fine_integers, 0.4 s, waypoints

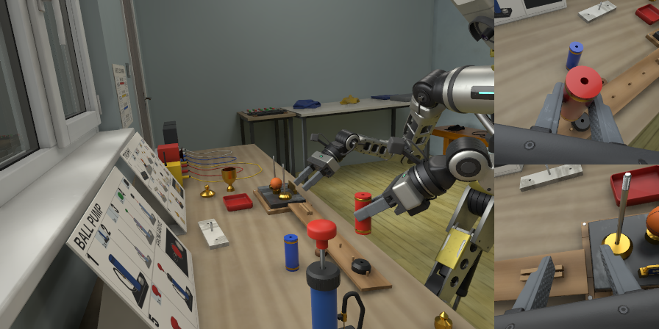R 409 -400 90, 81 -9 -58, -11 -99 0, 54. L 526 33 169, 45 -69 -58, -84 -54 0, 29. Base. Camera 994 579 463, -37 -90 -25, -91 40 -8
40910,-39999,8952,27511,-1496,14103,5449,52600,3254,16861,21578,-11741,11205,2862,0,0,0

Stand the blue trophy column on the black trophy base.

45458,-26179,9580,28622,2696,14767,5449,52608,3256,16876,21572,-11741,11209,1895,2,0,0
